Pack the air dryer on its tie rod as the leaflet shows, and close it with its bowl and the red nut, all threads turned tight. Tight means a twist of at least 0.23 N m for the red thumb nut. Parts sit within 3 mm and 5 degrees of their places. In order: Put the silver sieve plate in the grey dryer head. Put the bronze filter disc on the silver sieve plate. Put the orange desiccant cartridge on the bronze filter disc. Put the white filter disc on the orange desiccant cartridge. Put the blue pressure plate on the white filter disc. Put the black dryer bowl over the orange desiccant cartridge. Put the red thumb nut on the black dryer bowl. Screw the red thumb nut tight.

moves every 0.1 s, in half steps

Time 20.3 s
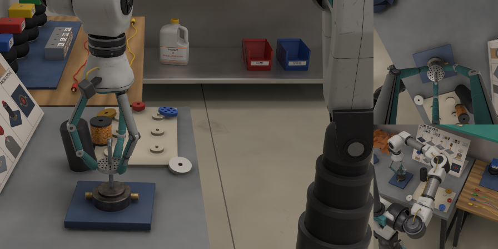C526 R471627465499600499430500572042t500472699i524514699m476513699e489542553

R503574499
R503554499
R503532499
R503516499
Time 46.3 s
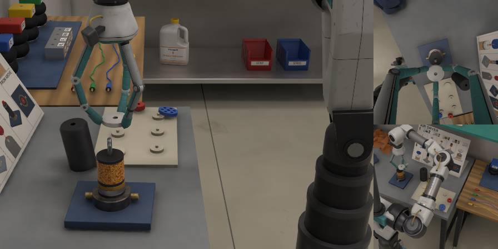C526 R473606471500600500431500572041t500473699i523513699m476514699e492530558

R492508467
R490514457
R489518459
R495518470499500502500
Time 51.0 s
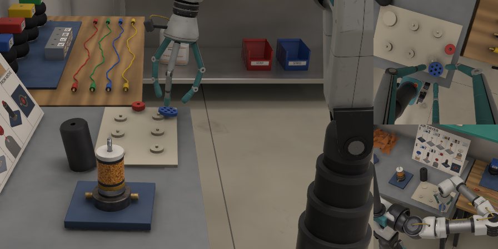C526 R495638563485598489519513597059t500464700i531518699m469518700e541547648

R495548493502494501500t500503500i498499500m503498500
R496534494t500508500i493496500m507496500e491508495
R500522496500498500500t500512500i490494500m511494500e499504502
Rt500501500i499499500m502499500
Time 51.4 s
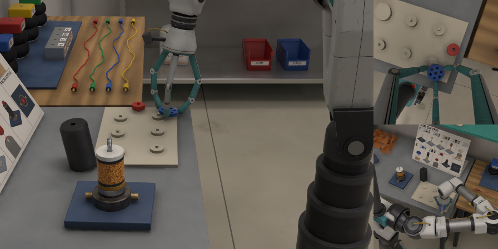C526 R494645562486598490517513598044t500472700i525515699m475514700e538548647

Rt500505499i494497499m507496498
R501500498t500509497i488493496m512493496
Rt500511497i486492496m514492496
hold
Rm514492496
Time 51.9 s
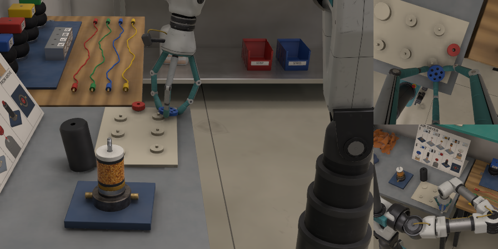C526 R494645562486598490517513598041t500473699i524514699m477514699e538548647

R502494496
R502480496
R502460492500498500500
R497444467503490499500
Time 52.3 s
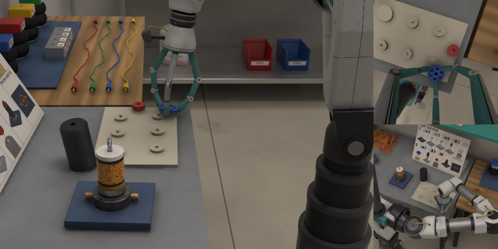C526 R494642562486598490516513598041t500473699i524514699m477514699e538548647

R489434438504482500500
R479436404505472498500
R472442383506466496500e393454415
R469446370506462496500e389454401
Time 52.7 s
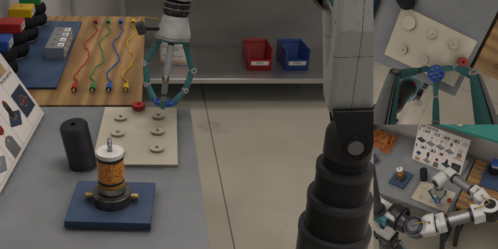C526 R491633548489599491503510599041t500473699i524514699m477514699e527542639

R469448366506460496500e390458386
R468450363506460496500e399464384
R469452361506460496500e408468380
R468452363506460496500
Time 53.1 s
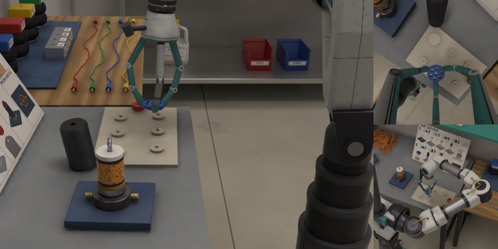C526 R486626528493599493482506598041t500473699i524514699m477514699e510535621

R471452362505460498500
R470452364505460498500
R470452364505460498500
R470452364506460496500
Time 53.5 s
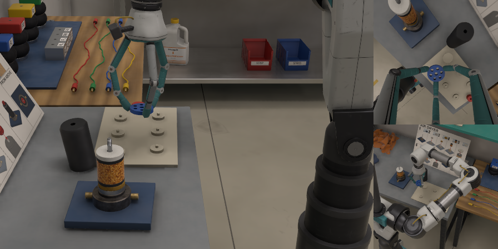C526 R481619508496600495462503592041t500473699i524514699m477514699e499532601

R471452362506460496500e456488366
R471452362506460496500e466486364
R470452364505462498500
R472454369505462498500
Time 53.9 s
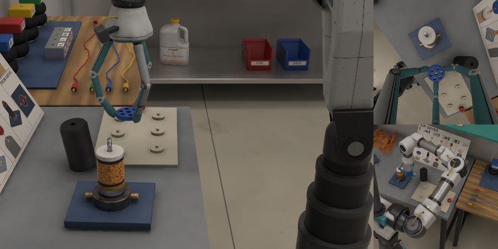C526 R476612488499600498444501583041t500473699i524514699m477514699e493530579

R474458379505466498500
R481466401504472497500
R486474426503478499500
R491482455
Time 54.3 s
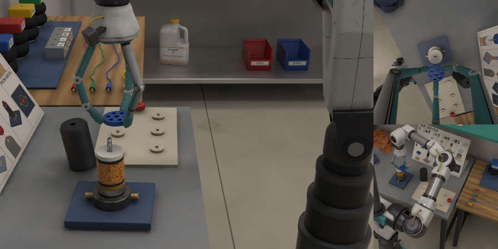C526 R473607473500600500432500573041t500473699i524514699m477514699e492530561

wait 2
R502498496
hold
Ri486493496
R502500496
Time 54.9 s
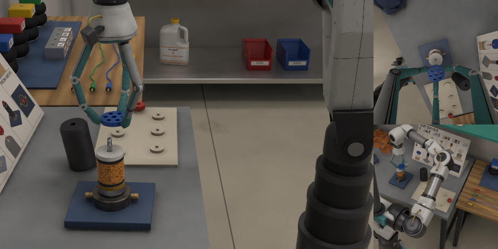C526 R473606471500600500431500572041t500473699i524514699m477514699e492530559

R499504484501500503500
R496508469500500504500
R496512460502500505500
R494516459
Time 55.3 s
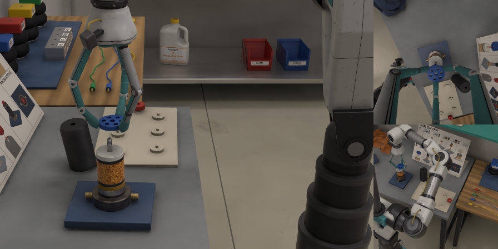C526 R472607468499600500431499572041t500474699i524514699m477514699e492530555

R496518469
R498518481501500503500
R500516491
R503516495499500502500
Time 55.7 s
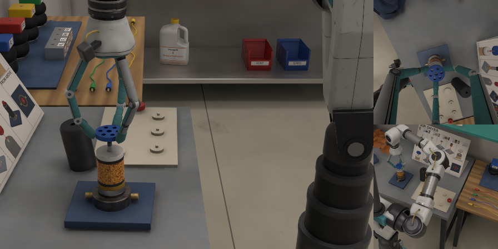C526 R471610465497600501431498572041t500474699i524514699m477514699e492531551

R502518496
R501522498
R501524498
R503526499
